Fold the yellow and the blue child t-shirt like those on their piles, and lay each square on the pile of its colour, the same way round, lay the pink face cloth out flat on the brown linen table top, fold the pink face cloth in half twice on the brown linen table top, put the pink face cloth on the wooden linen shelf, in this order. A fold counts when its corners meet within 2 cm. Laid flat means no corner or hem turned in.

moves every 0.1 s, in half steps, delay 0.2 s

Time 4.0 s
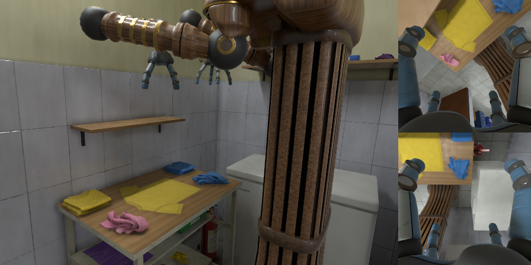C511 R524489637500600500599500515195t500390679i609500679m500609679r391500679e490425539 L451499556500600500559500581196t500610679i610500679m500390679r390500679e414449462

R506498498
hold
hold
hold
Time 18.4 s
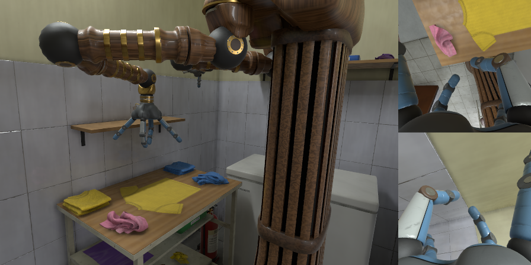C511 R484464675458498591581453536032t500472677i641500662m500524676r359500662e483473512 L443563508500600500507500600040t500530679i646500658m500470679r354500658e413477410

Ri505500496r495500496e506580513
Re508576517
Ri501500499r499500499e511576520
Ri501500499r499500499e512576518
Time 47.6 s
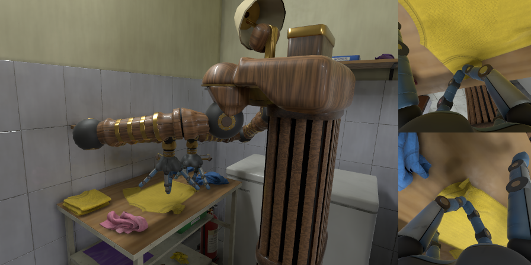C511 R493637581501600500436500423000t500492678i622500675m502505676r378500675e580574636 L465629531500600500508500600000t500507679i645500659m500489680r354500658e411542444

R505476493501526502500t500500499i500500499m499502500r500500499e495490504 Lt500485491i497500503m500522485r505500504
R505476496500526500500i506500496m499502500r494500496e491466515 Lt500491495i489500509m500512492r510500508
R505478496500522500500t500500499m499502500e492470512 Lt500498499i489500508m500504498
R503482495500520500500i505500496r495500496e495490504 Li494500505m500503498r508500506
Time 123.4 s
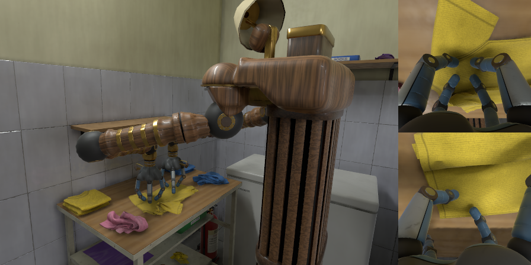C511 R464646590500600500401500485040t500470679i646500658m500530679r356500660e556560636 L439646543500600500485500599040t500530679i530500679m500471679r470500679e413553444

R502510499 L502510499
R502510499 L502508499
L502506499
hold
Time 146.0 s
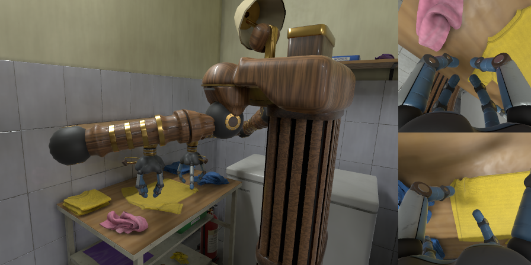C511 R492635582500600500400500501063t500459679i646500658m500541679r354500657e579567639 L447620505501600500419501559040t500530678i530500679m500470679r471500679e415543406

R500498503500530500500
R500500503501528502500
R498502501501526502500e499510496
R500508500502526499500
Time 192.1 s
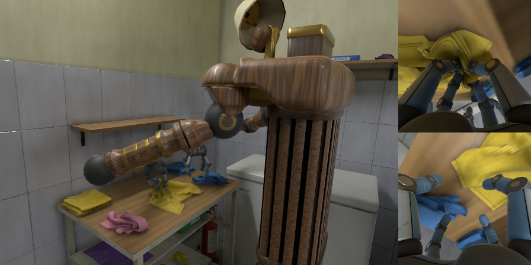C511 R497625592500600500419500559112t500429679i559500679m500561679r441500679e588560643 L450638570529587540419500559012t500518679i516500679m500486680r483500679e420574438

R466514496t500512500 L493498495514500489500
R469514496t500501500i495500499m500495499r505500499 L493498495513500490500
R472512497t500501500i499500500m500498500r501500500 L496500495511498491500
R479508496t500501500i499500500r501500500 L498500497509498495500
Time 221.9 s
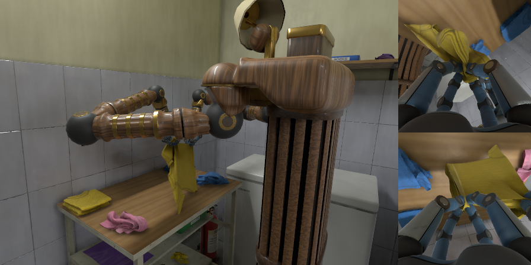C511 R490578583485597479403482486003t500490680i515500679m500512679r485500679e588537647 L469571554527589536420500560006t500513677i514499677m500488679r486499677e410536437

hold
hold
R504476502e498484501 L496474495
R504468502e496478501 L495468494
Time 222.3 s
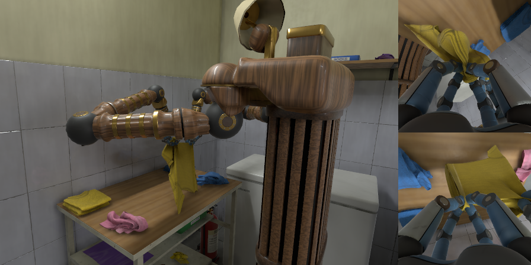C511 R490577583485597479403482486003t500490680i515500679m500512679r485500679e588537647 L469571554527589536420500560006t500513677i514499677m500488679r486499677e410536437

R503470500e496482501 L497472492
hold
L496480495
hold
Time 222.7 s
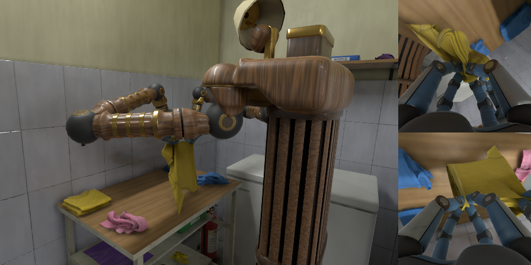C511 R490575583485597479403482486002t500490680i516500680m501512679r485500679e588534647 L469569554527589536420500560006t500513677i514499677m500488679r486499677e410534437

hold
R501474502 L495472494
R503466500 L495464494
R504468502 L495468494
hold
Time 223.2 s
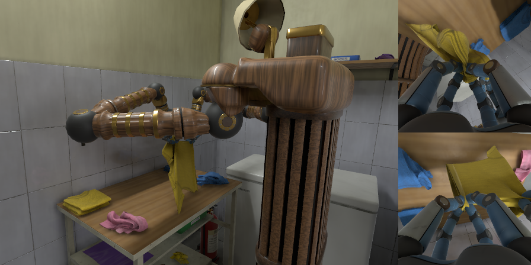C511 R490574583485597479403482486002t500490680i516500680m501512679r485500679e588533647 L469567554527589536420501560006t500512677i514499678m500487680r486498677e410533437

hold
R501468502 L495468494
R503462500 L494460492
R503466500 L494464492m499537472
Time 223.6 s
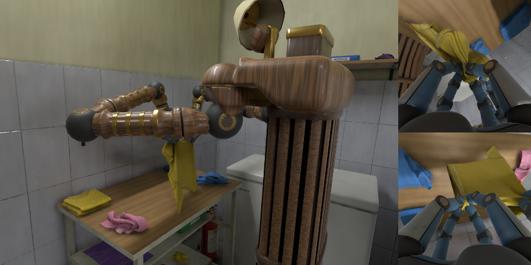C511 R491573583485597479403482486002t500490680i516500680m501512679r485500679e588533647 L469566554527589536420501560006t500512677i514499678m501487680r486498678e409533437

R501474502
hold
Lm499538471
hold
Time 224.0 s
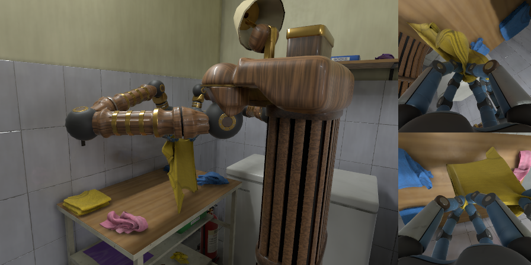C511 R491571583485597479403482486002t500490680i516500680m501512679r485500679e588532647 L469565553527589535420501560006t500512676i514499678m501487680r486498678e409532437

hold
hold
R501492502 L495488497e501512502
R501506502 L496502498
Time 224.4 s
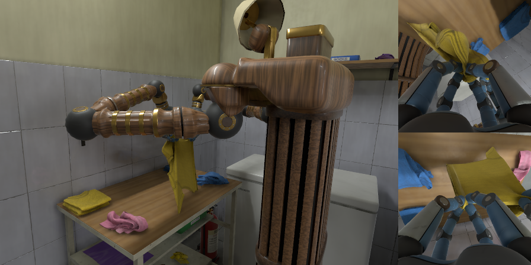C511 R491571583485597479403482486002t500490680i516500680m501512679r485500679e588532647 L469565553527589535420501560006t500512676i514499678m501487680r486498678e409532437

R501512504 L496510498
R502516503 L496514498
R501520502 L497516500
R501522502 L497518500
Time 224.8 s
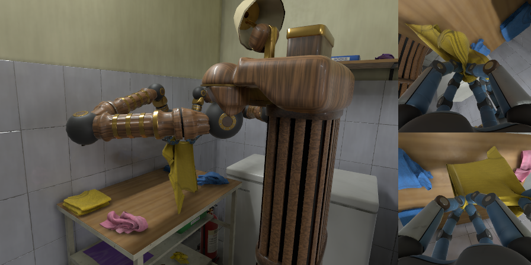C511 R491577583485597479403482486002t500490680i516500680m501512679r485500679e589536647 L469571554527589536420500560005t500512676i514499678m501487680r486498677e410536437

R501524502e504512499 L499522498
R502522499 L500522500
R502512499 L499510498
R503502500
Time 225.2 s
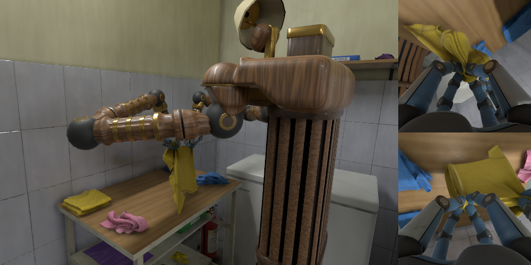C511 R491583583485597479403482487002t500490679i516500680m501512679r486500679e590539647 L469577554527589536420500560005t500512676i514499678m501487680r486498677e410540437

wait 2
L499494498
hold
R498496501 L496494498 B498500500
R497496502 L493492501 B497500500
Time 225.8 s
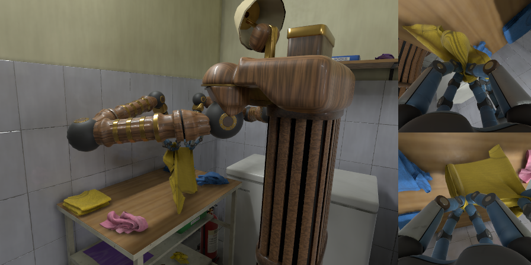C511 R491584583485597479403482487002t500490679i516500680m501512679r485500679e590540647 L469578555527589536420500560005t500512676i514499678m501487680r486498677e410541437

R497494502 L493492501 B496500500
R494494505 L492492503 B495500500
R491496507 L489494506 B493500500
R491496507 L487494506 B492500500
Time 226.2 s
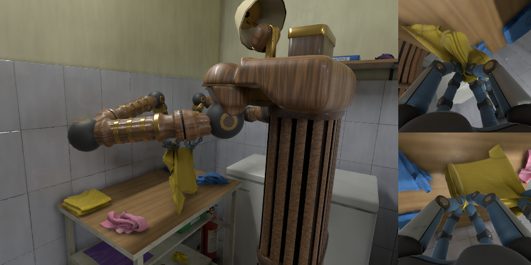C511 R490584583485597479403482487002t500490679i516500680m501512679r485500679e590540646 L469578555527589536420500560005t500512676i514499678m501487680r486498677e412541436

R489496509 L485494507 B491500500
R487496510 L483492508 B491500500
R484496512 L482494509 B490500500
R483496514 L480494511 B488500500
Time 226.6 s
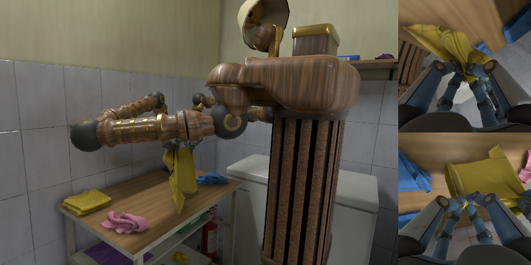C511 R491584583485597479403482487002t500490679i516500680m501512679r485500679e592540643 L469578555527589536420500560005t500512676i514499678m501487680r486498677e415541435

R483496514 L482494512 B487500500
R483494514 L480492513 B487500500
R480494516 L477492513 B486500500
R476496519 L476494514 B485500500
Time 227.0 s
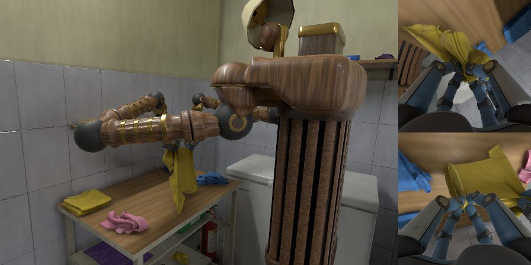C511 R491584583485597479403482487002t500490679i516500680m501512679r485500679e593540640 L469578555528589536420501560005t500512676i514499678m501487680r486498677e419540433

R477496516e482494499 L474494515 B485500500
R477496516e479490499 L474494515 B485500500
R476496519e482492499 L474494515 B484500500
R475496520 L472494517 B483500500
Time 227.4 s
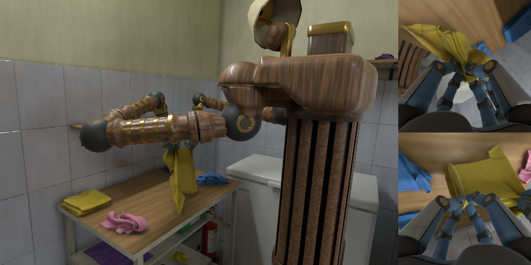C511 R491584583485597479403482486002t500491679i516500680m501512679r485500679e595539636 L469578555528589536420501560005t500512676i514499678m501487680r486498677e424540431

R475496520 L472492517 B483500500
R476496519 L471492515 B484500500
R476496519 L471494515 B484500500
R474496518 L472494517 B483500500
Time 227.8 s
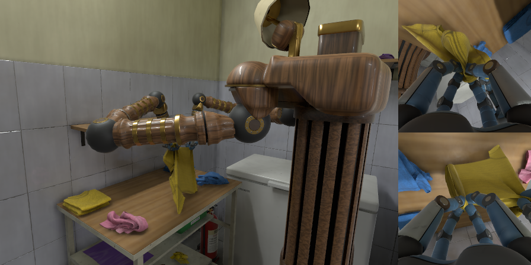C511 R491584583485597479403482487002t500491679i516500680m501512679r485500679e598538631 L470578555528589536420501560005t500512676i514499678m501487680r486498677e430539430

R474496518 L472494517 B483500500
R476496519 L474492515 B484500500
R476496519e480490498 L474494515 B484500500
R476496519e480488498 L474494515 B484500500
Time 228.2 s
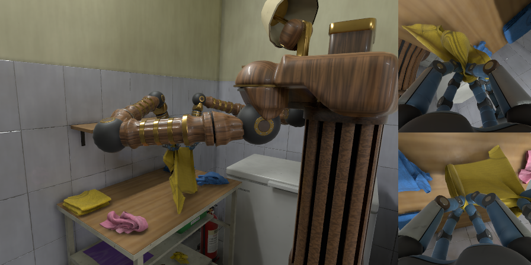C511 R491584583485597479403482487002t500491679i516500680m501512679r485500679e599538626 L470578555528589536420501560005t500512676i514499678m501487680r486498677e436539428

R478496517e479496496 L474494515 B485500500
R480496516 L476494514 B486500501
R480496516 L476494511 B486500501
R480496513 L476494511 B487500500
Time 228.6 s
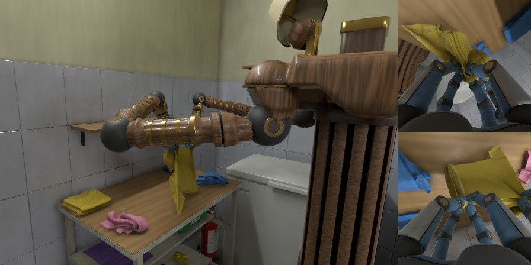C511 R491584583485597479403482487002t500491679i516500680m501512679r485500679e601537622 L470578555528589536420501560005t500512676i514499678m501487680r486498677e442538427

R483496514 L480492511 B488500499
R484496515 L483494511 B489500500
R484496512 L482494509 B489500500
R485496510 L483494508e502504516 B490500500
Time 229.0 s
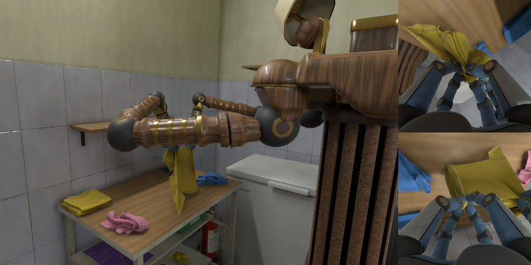C511 R491584583485597479403482487002t500491679i516500680m501512679r485500679e602537618 L470578554528589536420501560005t500512676i514499677m501487680r486498677e447537427

R489496509 L485492507e503506513 B491500500
R492496509 L487492506 B493500500
R492496509 L490494503 B494500500
R492496506 L492496503 B495500500
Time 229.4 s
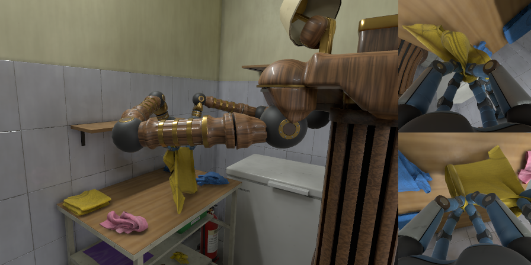C511 R491584583485597479403482486002t500491679i516500680m501512679r485500679e603536615 L470578554527589536420500560005t500512676i514499677m501487680r486498677e450538427

R495496504 L493494501 B496500500
R498496501 L494492499 B497500500
R500496500
hold
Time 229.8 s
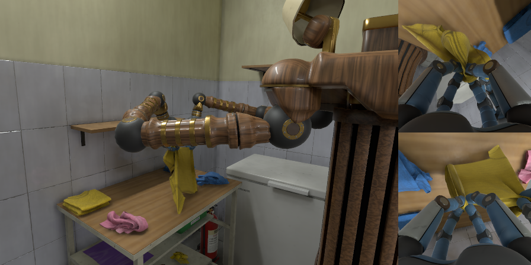C511 R491584583485597479403482487002t500491679i516500680m501512679r485500679e603536613 L470578554527589536420500560005t500512676i514499677m501487680r486498677e452538426

hold
R500498497 L500498497
hold
R503496498
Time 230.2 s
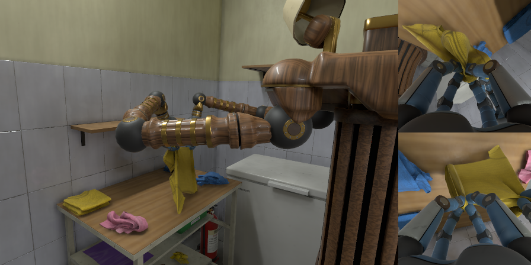C511 R491584583485597479403482487002t500491679i516500680m501512679r485500679e603536613 L470578554527589536420500560005t500512676i514499677m501487680r486498677e452538426

hold
L500494497
hold
hold
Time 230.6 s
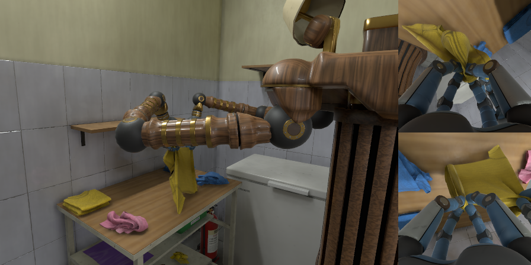C511 R491584583485597479403482487002t500491679i516500680m501512679r485500679e603536613 L470578554527589536420500560005t500512676i514499677m501487680r486498677e452538426

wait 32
R502498499
hold
Re493498498 Le501498504
Re495494497 L499496496e501494504
Re495492497 Le502494503
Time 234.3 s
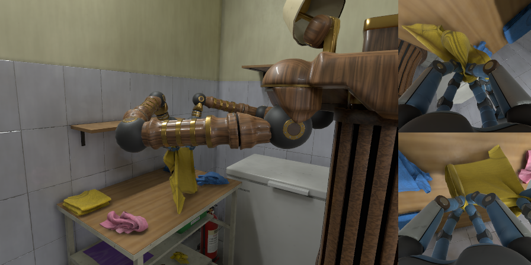C511 R491584583485597479403482487002t500491679i516500680m501512679r485500679e603536613 L470578554527589536420500560005t500512676i514499677m501487680r486498677e452538426

R503498498e496492498 Le502492503
Re496492498 L500496497e502490503
Re495490497 Le504490505
Re496488495 Le504488505
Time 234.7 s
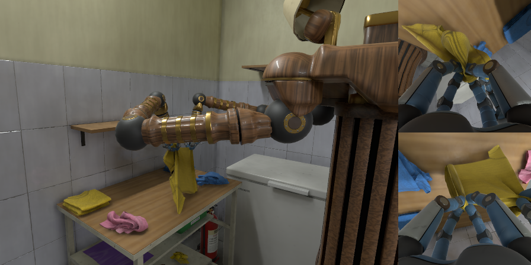C511 R491584583485597479403482487002t500491679i516500680m501512679r485500679e604534613 L470578554527589536420500560005t500512676i514499677m501487680r486498677e452535426

Re496486495 Le504486502
Re496484495 Le504484502
Re496484495 Le504482502
Re496484495 Le505482503
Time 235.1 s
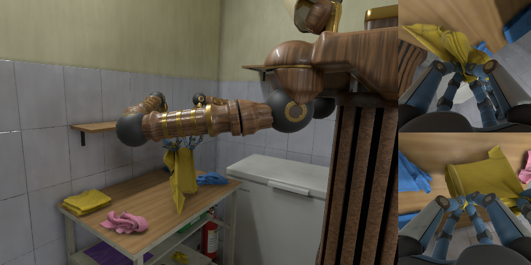C511 R491584583485597479403482486002t500491679i516500680m501512679r485500679e604530613 L470578554527589536420500560005t500512676i514499677m501487680r486498677e453532425

Re496482495 Le505482503
Re496482495 Le505482503
Re495484494 Le505484503
Re495484494 Le505482503
